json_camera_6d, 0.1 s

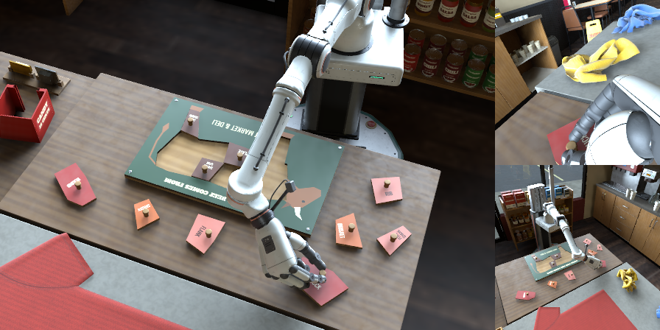R 185 276 1645, 74 46 49, -9 79 -61, 3, tips 21 47 177, 23 82 179, 9 62 105, -14 57 94, -30 55 85. Base. Camera 1487, 1 -63 -78
{"arm": {"position": [0.185, 0.276, 1.645], "rotation": [0.664, -0.411, -0.624, -0.088, 0.786, -0.612], "gripper": 0.003, "thumb": [0.021, 0.047, 0.177], "index": [0.023, 0.082, 0.179], "middle": [0.009, 0.062, 0.105], "ring": [-0.014, 0.057, 0.094], "little": [-0.030, 0.055, 0.085]}, "base": [0.000, 0.000, 0.000]}

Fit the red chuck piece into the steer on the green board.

{"arm": {"position": [0.185, 0.272, 1.640], "rotation": [0.664, -0.411, -0.625, -0.088, 0.787, -0.611], "gripper": 0.000, "thumb": [0.022, 0.062, 0.172], "index": [0.025, 0.067, 0.173], "middle": [0.009, 0.061, 0.100], "ring": [-0.014, 0.057, 0.090], "little": [-0.030, 0.056, 0.081]}, "base": [0.000, 0.000, 0.000]}
